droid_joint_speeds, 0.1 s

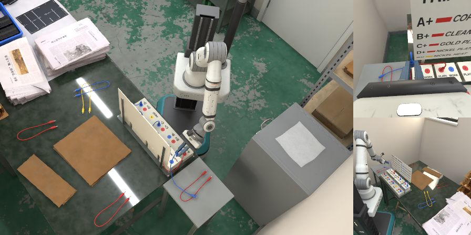R joints -8 27 125 -101 39 143, 600 -62 215, 55 -54 -63, -70 -71 0, 11. Torso joints 506. Base. Camera 1343 -179 1888, -50 4 -87, -9 99 10

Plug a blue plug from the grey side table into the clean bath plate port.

[0.12, 0.45, 0.07, -0.72, 0.14, 0.79, 1.00, 0.000, 0.000, 0.000, 0.00]
